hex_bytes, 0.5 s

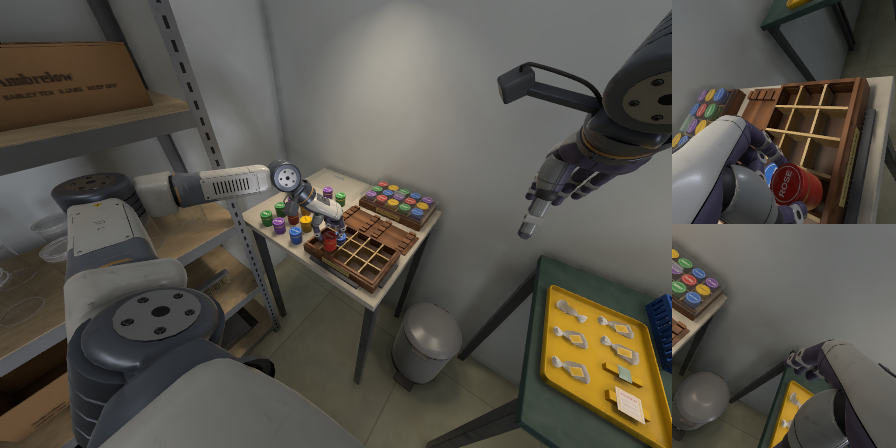R 301 207 275, 0 100 0, 64 0 77, 96, tips 15 -12 123, 21 106 124, 4 106 125, -13 107 122, -28 104 102. L -19 451 477, 0 100 0, -99 0 -11, 23, tips 15 -21 124, 15 -72 125, 6 -45 62, -10 -43 56, -22 -42 51. Base. Camera 542, 0 65 76, 100 0 0

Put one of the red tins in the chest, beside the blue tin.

8008008008008008000008008008008008008008008008008008008008008008008007FE988800800800ECD800800800800800800800800800800800800800800800800800800
